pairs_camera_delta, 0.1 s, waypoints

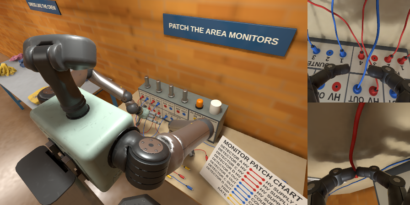R 270 323 1166, 64 49 59, -5 -74 67, 0, tips 0 -14 129, 23 102 130, 0 2 132, -23 102 130. L -28 99 1256, 44 28 85, -80 -31 52, 27, tips 0 23 129, 23 -100 131, 0 -21 130, -23 -103 129. Base. Camera 1071, -9 -73 -68

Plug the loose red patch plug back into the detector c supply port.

R: position x=-2 y=-13 z=-12 rotation rx=-0.3 ry=+0.0 rz=-0.2 thumb thumb_x=+0 thumb_y=+9 thumb_z=-6 index index_x=+0 index_y=-10 index_z=+8 middle middle_x=+0 middle_y=-16 middle_z=-12 ring ring_x=+0 ring_y=-10 ring_z=+8 | L: position x=-1 y=+0 z=-1 grip=+1 thumb thumb_x=+0 thumb_y=+1 thumb_z=+0 index index_x=+0 index_y=-3 index_z=-3 middle middle_x=+0 middle_y=-1 middle_z=+1 ring ring_x=+0 ring_y=-1 ring_z=+0 | base forward=+0 left=+0 turn_left=+0.0
